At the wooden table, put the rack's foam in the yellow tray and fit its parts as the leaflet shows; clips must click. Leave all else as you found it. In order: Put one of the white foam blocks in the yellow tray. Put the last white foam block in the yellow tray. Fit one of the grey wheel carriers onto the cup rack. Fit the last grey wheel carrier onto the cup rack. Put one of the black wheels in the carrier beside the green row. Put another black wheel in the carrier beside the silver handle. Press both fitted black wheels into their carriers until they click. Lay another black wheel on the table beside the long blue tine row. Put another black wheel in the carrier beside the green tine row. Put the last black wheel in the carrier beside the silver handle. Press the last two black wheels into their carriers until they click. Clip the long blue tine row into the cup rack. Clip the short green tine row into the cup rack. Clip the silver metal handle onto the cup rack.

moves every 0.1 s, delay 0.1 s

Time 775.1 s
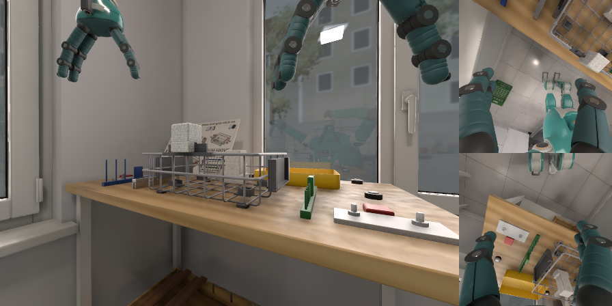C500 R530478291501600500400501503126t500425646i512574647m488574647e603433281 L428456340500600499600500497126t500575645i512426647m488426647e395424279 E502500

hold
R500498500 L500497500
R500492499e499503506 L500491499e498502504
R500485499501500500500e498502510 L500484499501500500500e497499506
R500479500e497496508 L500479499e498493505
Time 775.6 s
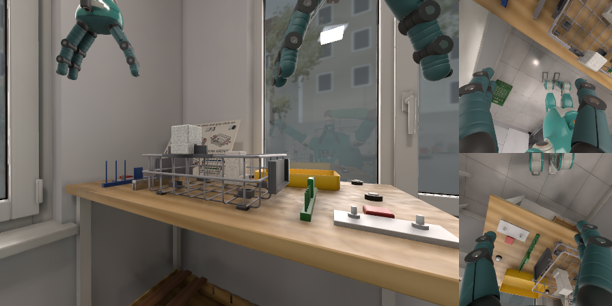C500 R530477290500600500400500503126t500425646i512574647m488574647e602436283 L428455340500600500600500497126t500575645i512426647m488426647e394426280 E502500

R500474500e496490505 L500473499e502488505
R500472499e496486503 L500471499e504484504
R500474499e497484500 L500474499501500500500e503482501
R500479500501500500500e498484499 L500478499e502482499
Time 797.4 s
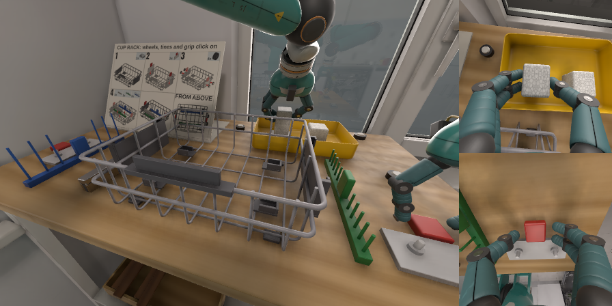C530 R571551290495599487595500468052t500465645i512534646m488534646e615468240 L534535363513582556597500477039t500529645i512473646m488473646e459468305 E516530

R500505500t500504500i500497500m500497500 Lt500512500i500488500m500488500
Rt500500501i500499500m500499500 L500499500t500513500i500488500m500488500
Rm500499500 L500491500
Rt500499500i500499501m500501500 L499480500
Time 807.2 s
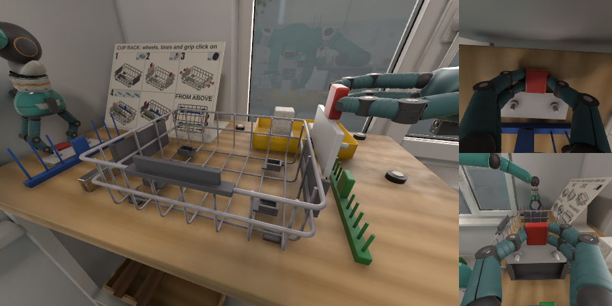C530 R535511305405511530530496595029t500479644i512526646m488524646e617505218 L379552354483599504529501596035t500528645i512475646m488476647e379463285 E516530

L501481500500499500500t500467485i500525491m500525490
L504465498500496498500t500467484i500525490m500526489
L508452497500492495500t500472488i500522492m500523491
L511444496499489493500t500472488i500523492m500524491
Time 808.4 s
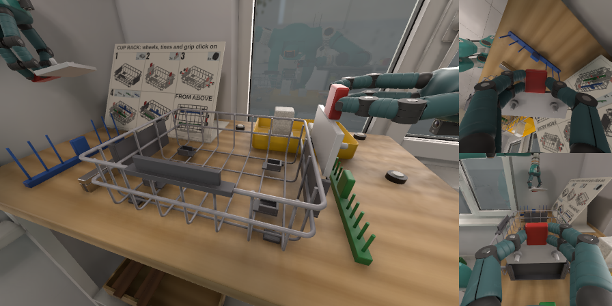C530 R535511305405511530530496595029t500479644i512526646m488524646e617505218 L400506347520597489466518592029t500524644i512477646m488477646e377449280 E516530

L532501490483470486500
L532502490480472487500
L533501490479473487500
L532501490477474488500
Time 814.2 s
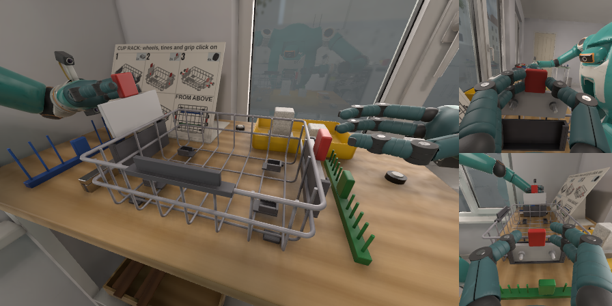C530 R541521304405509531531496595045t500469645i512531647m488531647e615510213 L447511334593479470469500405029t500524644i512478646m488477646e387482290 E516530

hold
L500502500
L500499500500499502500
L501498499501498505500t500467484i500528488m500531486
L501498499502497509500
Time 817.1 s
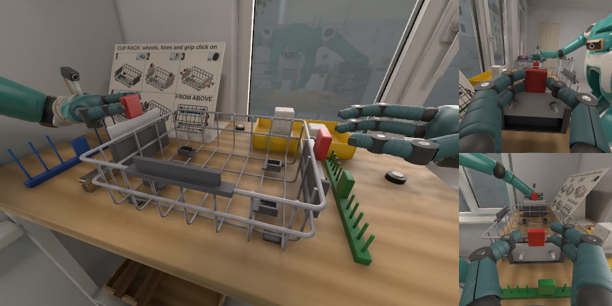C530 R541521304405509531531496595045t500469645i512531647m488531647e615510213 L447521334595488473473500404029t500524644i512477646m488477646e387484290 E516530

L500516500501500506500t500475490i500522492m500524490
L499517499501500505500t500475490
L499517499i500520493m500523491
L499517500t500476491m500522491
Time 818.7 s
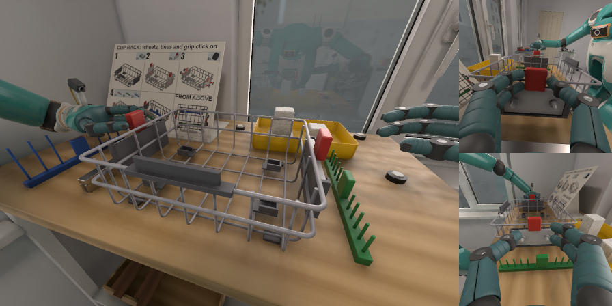C530 R557520299407514534533495594045t500469645i512531647m488531647e618508206 L447529333596496473472499404036t500528645i512474646m488474647e389486291 E516530

R556500483499502495500e508490479 L494493502
R556501483499502495500 L489486504502501501500
R556501482499502495500 L489482505512504503500i500498500m500499500
R555500483499502495500 L493482506523507505500
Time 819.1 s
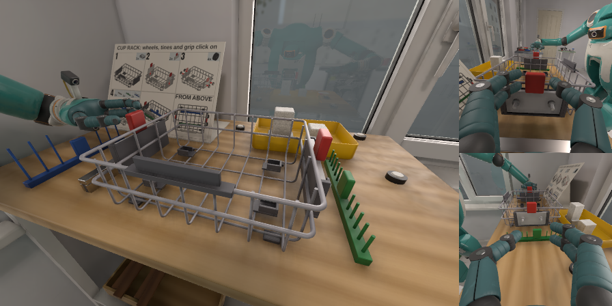C530 R582520291409521537536493593045t500469645i512531647m488531647e623503197 L444525334596498471471502404045t500532645i512470646m488469646e388484290 E516530

R553500484499502496500 L497485505530510506500
R547501485499502496500e503494496 L501489504533511507500
R535501489499502497500e501498499 L503491503534512507500
R522501493499501498500 L504491502535512508500
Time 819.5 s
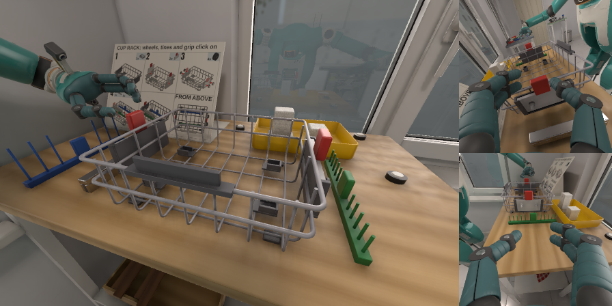C530 R604520285412527539539492592045t500469645i512531647m488531647e625498194 L443519336590522462456540420045t500532645i512469646m488469646e388474292 E516530

R510500497 L504491502535512508500
L505493503534512507500
R500501500 L506493503533513507500
L507493504532515508500
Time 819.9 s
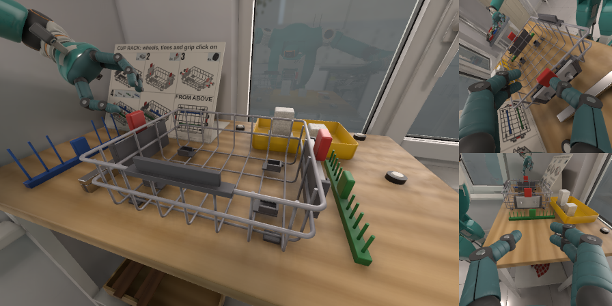C530 R608520283413528540539492592045t500469645i512531647m488531647e625497194 L445516338578551465438567459045t500532645i512469646m488469646e384462290 E516530

L509493505532518508500
L511494505530520509500
L513495506529521510500
L514496508527523510500
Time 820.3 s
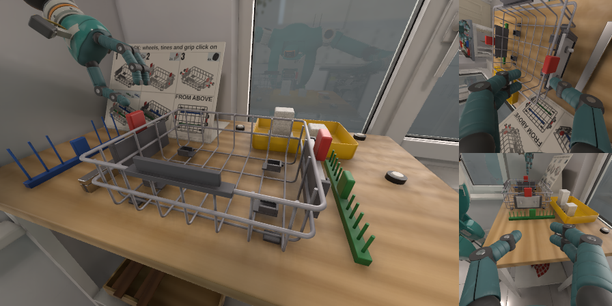C530 R608521283413528540539492592045t500469645i512531647m488531647e625497194 L448514340562575475425565511045t500532645i512469646m488469646e383454288 E516530

L516497509525526511500
L518498510522527512500
L520498511520528514500e524489515
L520499512519528515500e527490516
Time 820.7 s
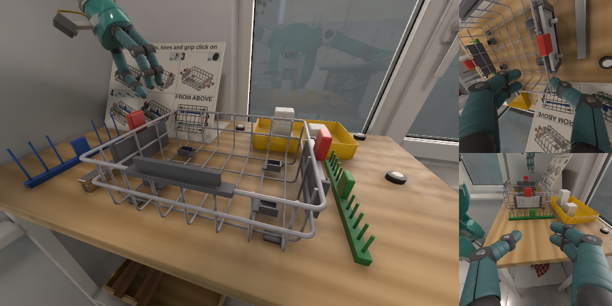C530 R608520283413528539539492592045t500469645i512531647m488531647e625497194 L456513345536592487434536566046t500532645i512469646m488469646e392449293 E516530

L521500512517529515500e530491516
L522500512517529516500
L523500513517528516500
L524500514516527515500
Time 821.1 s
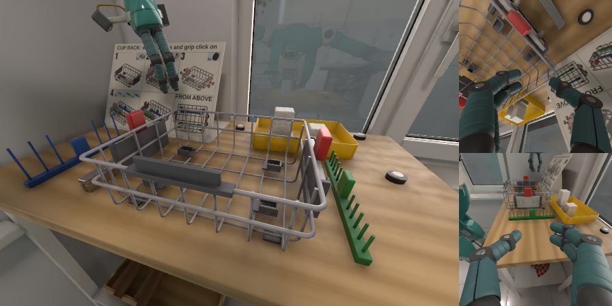C530 R608520283413528540539492592045t500469645i512531647m488531647e625497194 L464513350514599499461506592046t500532645i512469646m488469646e401446298 E516530

L522500514511519510500
L518500512505508505500
L510501506
hold
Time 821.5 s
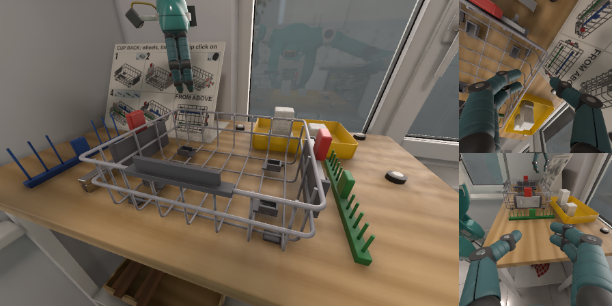C530 R608520283413528540539492592045t500469645i512531647m488531647e625497194 L472512356502599511483490598046t500532645i512469646m488469646e413445302 E516530

L499500500500500499500
hold
L500501500500500500500
hold
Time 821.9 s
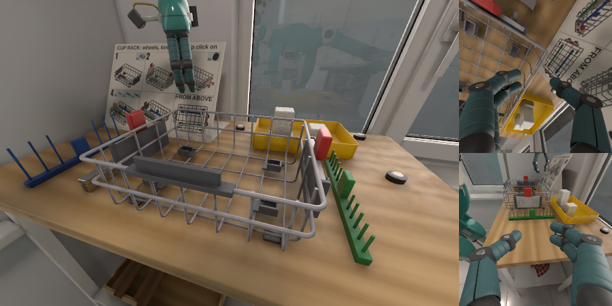C530 R608520283413528540539492592045t500469645i512531647m488531647e625497194 L472513356503599511484490598046t500532645i512469646m488469646e414445303 E516530

hold
hold
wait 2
B501502504
B502506516
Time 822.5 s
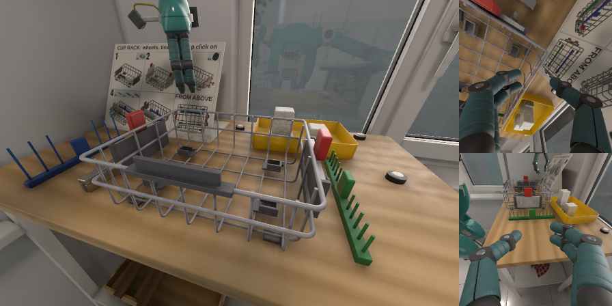C530 R608521283413528540539492592045t500469645i512531647m488531647e625497194 L472513356502599511483490598046t500532645i512469646m488469646e414445303 E516530

L499500501 B505513532
B507519548
B509524559
B509527565
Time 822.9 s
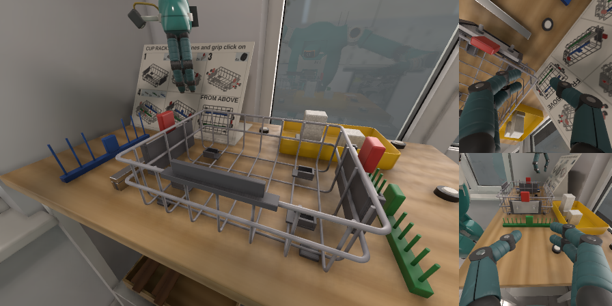C530 R608521283413528540539492592045t500469645i512531647m488531647e626497190 L472513356502599511483490598046t500532645i512469646m488469646e417445304 E516530

B509527566
B509525563
B508522555
B506517542
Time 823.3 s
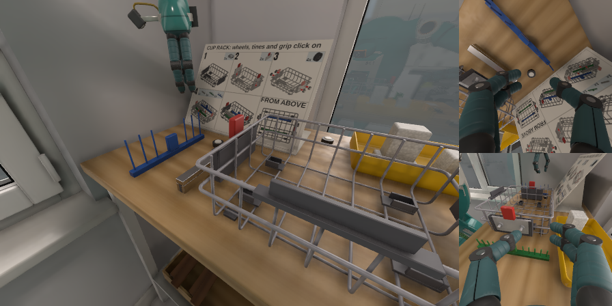C530 R608520283413528539539492592045t500469645i512531647m488531647e626497190 L472513356503599511483490598046t500532645i512469646m488469646e417445303 E516530

B503510526
B501504510
hold
hold
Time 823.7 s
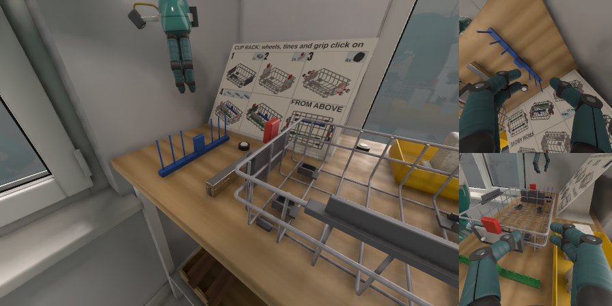C530 R608520283413528539539492592045t500469645i512531647m488531647e625497194 L472513356503599511483490598046t500532645i512469646m488469646e414445303 E516530

R500500500
hold
hold
hold
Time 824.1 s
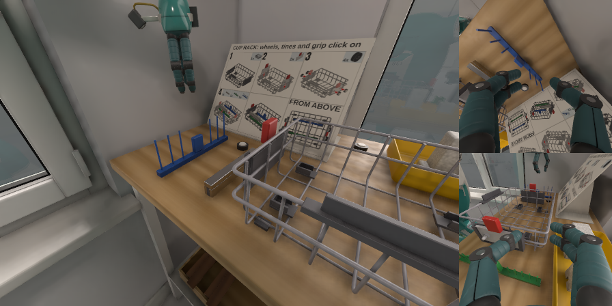C530 R608520283413528540539492592045t500469645i512531647m488531647e625497194 L472513356502599511483490598046t500532645i512469646m488469646e414445303 E516530

hold
E490501
E465501
E432502
E405502
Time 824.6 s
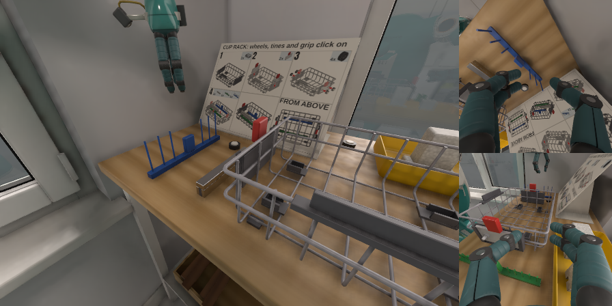C530 R603520292410528533532492595045t500469645i512531647m488531647e627497204 L462513354501599511476490596046t500532645i512469646m488469646e408445296 E512530

E395502
E406502
E437501
hold
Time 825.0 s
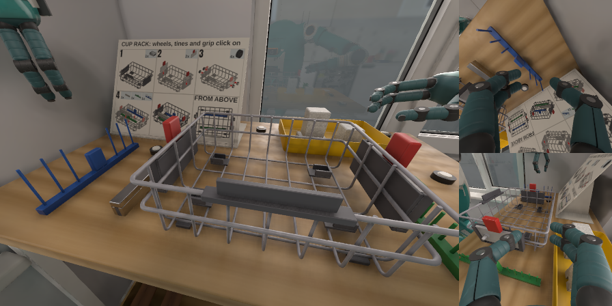C531 R568520329404528493490492599045t500469645i512531647m488531647e626497259 L414512328497599511439490578046t500532645i512469646m488469646e388445254 E488531

hold
hold
hold
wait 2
R507504499501501498500 L506500503502507502500
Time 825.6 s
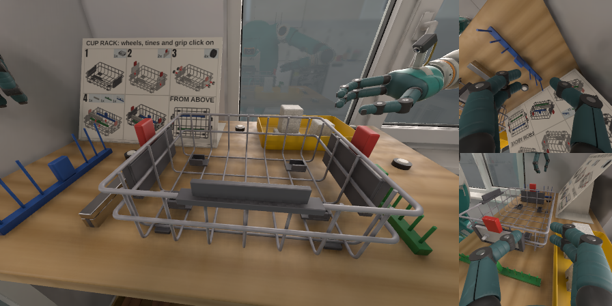C531 R560520334405528486483492598045t500469645i512531647m488531647e623497268 L407512322496599510433490574046t500532645i512469646m488469646e387445246 E484531

R517510498502502495500 L513500507504515505500
R530518496504504492500 L521500511506524509500
R540524495505506489500 L526500515508531512500
R546527494506507487500 L529500516508534514500
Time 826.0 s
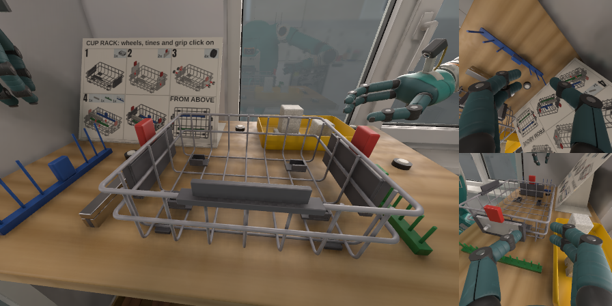C531 R568525333407535490486490598045t500469645i512531647m488531647e626495265 L412512325492598517451481585046t500532645i512469646m488469646e388444247 E484531

R548529494506507486500 L529501516507534515500
R546529494506506486500e513488483 L526506515506533517500
R542526495505505487500e510489486 L522511513505532519500
R532520496504504490500e507493490 L519517511504531521500
